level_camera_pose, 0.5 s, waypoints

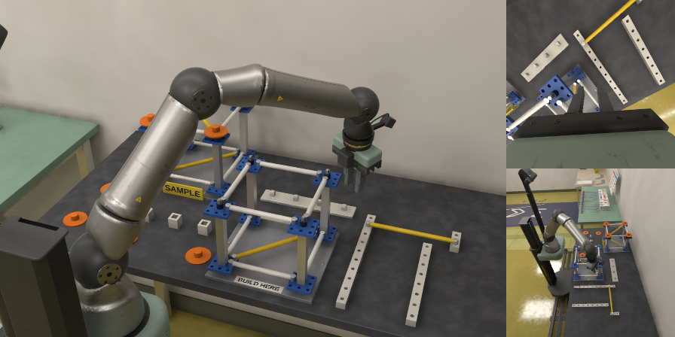R 222 810 1198, 3 99 15, 60 10 -79, 24. Base. Camera 1032, -1 54 84, 100 2 0
R555703550503599515560510421024 B500500500

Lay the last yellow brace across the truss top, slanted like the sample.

R574715560514599509504509400024
